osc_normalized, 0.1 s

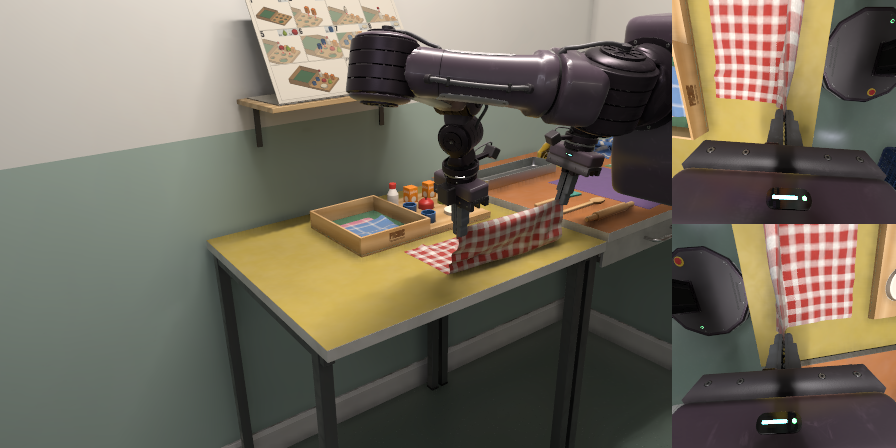R 391 -128 115, 14 14 -98, 99 -3 14, 2. L 399 176 114, 13 -14 -98, -99 3 -14, 2. Base. Camera -388 918 539, 81 -46 -35, -51 -86 -6

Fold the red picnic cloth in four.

[0.031, -0.002, -0.003, -0.001, 0.011, 0.000, 1.00, 0.034, -0.002, -0.007, 0.000, 0.015, 0.000, 1.00, 0.000, 0.000, 0.000]
